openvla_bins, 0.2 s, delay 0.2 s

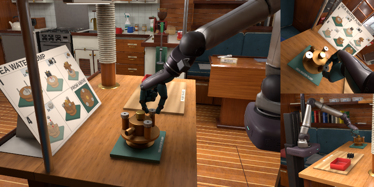R 40 53 756, 1 93 36, -99 -4 12, 8, tips 16 31 124, 16 64 125, 7 44 67, -10 40 59, -21 40 54. Base. Camera 432, 1 -93 -36

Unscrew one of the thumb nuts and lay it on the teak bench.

128 128 128 129 81 109 0 128 128 128 128 128 128 128 129 126 128 128 128 128 129 127 128 128 128
